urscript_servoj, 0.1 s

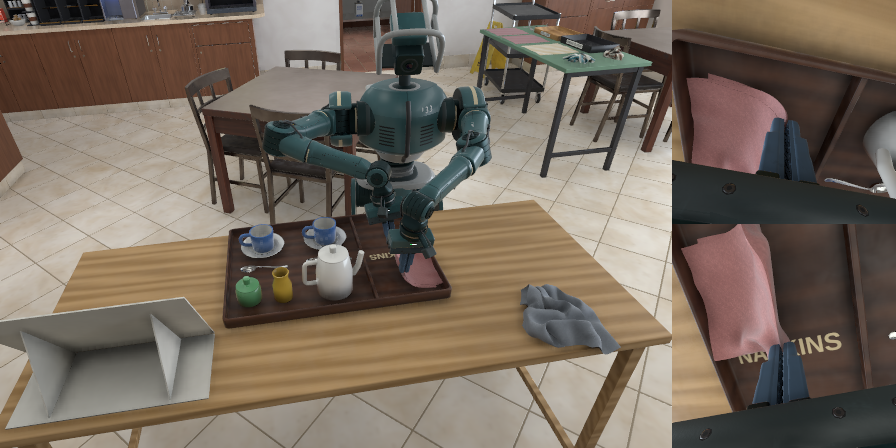R joints 102 35 -109 111 -88 64 -111, 432 -78 83, 11 18 -98, 13 -98 -16, 2. L joints 93 -11 -108 34 -65 83 49, 560 -56 81, -11 -10 -99, 12 -99 8, 3. Torso joints 354. Base. Camera 1503 -220 863, -83 -1 -56, 1 100 -4
servoj([1.7819, 0.6048, -1.8945, 1.9403, -1.5416, 1.1208, -1.9412]) # right
rq_move(250) # right
servoj([1.6254, -0.1839, -1.8772, 0.5933, -1.1275, 1.4559, 0.8514]) # left
rq_move(249) # left
set_torso([0.354])
set_base([0.000, 0.000, 0.0000])

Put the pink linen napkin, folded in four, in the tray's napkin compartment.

servoj([1.7743, 0.6542, -1.9166, 1.9494, -1.5373, 1.0772, -1.9845]) # right
rq_move(243) # right
servoj([1.6001, -0.2244, -1.8744, 0.5260, -1.1266, 1.4487, 0.8283]) # left
rq_move(245) # left
set_torso([0.352])
set_base([0.000, 0.000, 0.0001])
